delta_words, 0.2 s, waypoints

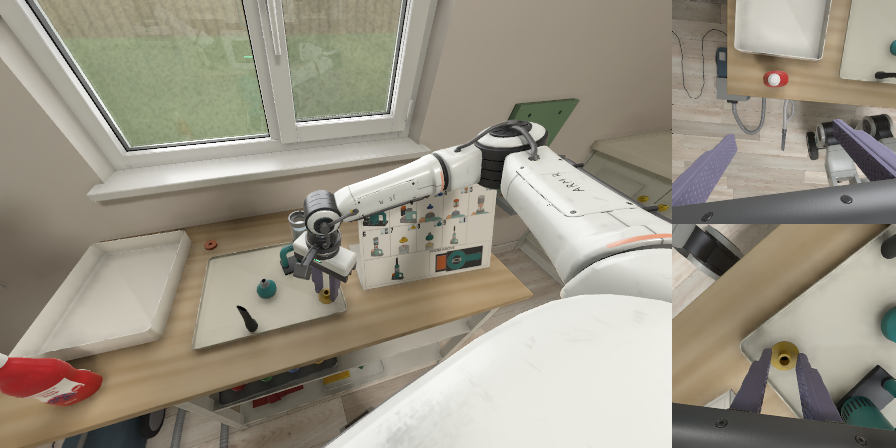R -24 510 297, 0 100 0, -86 0 51, 33. L -455 200 42, 0 100 0, 88 0 48, 128. Base. Head -28 43. Camera 1210, 0 68 73, 100 0 0

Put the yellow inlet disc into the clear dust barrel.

R down 4 tipaway 0 L right 0
